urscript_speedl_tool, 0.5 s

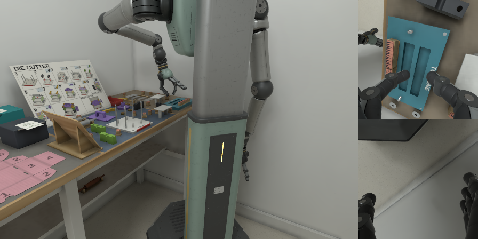R 390 774 1201, 5 100 2, -42 0 91, 126, tips 0 -75 145, 23 74 147, 0 74 147, -23 74 147. L -49 308 1332, 28 95 -12, -88 31 35, 24, tips 0 22 145, 23 -102 129, 0 -20 146, -23 -96 135. Base. Camera 1207, 1 34 94, 100 -2 0

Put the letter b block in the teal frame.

speedl(in_tool([0.000, 0.000, 0.000, 0.00, 0.00, 0.00]), a=5) # right
rq_move(0) # right
set_thumb([0.000, 0.000, 0.000]) # right
set_index([0.000, 0.000, 0.000]) # right
set_middle([0.000, 0.000, 0.000]) # right
set_ring([0.000, 0.000, 0.000]) # right
speedl(in_tool([-0.053, 0.047, -0.036, -0.09, 0.10, 0.51]), a=5) # left
rq_move(206) # left
set_thumb([0.000, 0.000, 0.000]) # left
set_index([0.000, 0.000, 0.000]) # left
set_middle([0.000, 0.000, 0.000]) # left
set_ring([0.000, 0.000, 0.000]) # left
set_base([0.000, 0.000, 0.000])
